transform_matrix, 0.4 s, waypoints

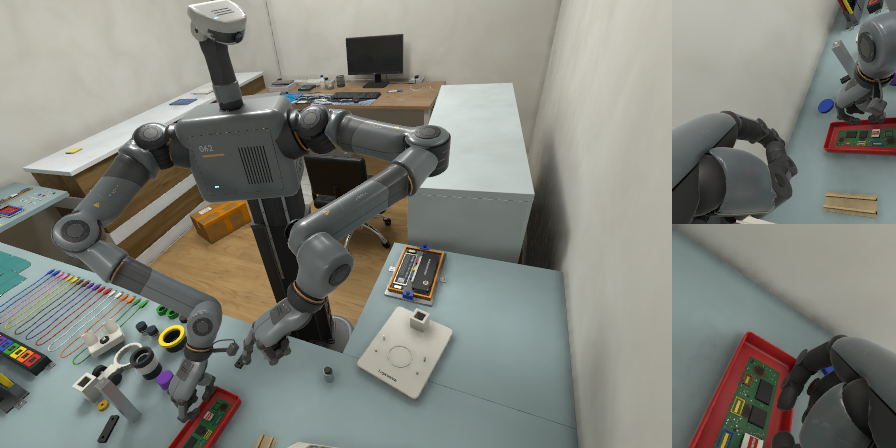R 533 -112 68, 2 0 -100, 84 -54 2, 8, tips 17 30 108, 25 63 109, 6 44 74, -13 41 66. L 564 149 315, 8 -4 -100, -39 92 -7, 0, tips 35 -77 94, 30 -110 121, 6 -40 64, -13 -37 59. Base. Camera 943 340 877, -81 -11 -58, -4 99 -12
right matrix: 0.541 0.841 0.021 0.533 0.841 -0.541 0.000 -0.112 0.011 0.017 -1.000 0.068; gripper: 0.008; thumb: 0.017 0.030 0.108; index: 0.025 0.063 0.109; middle: 0.006 0.044 0.074; ring: -0.013 0.041 0.066
left matrix: -0.919 -0.386 0.081 0.564 -0.390 0.920 -0.043 0.149 -0.057 -0.071 -0.996 0.315; gripper: 0.000; thumb: 0.035 -0.077 0.094; index: 0.030 -0.110 0.121; middle: 0.006 -0.040 0.064; ring: -0.013 -0.037 0.059
base: 0.000 0.000 0.000

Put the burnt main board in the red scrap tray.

right matrix: 0.542 0.840 0.017 0.532 0.840 -0.542 -0.003 -0.112 0.007 0.016 -1.000 0.078; gripper: 0.007; thumb: 0.017 0.031 0.108
left matrix: -0.919 -0.386 0.081 0.564 -0.390 0.920 -0.043 0.149 -0.057 -0.071 -0.996 0.314; index: 0.029 -0.110 0.121; ring: -0.013 -0.037 0.060
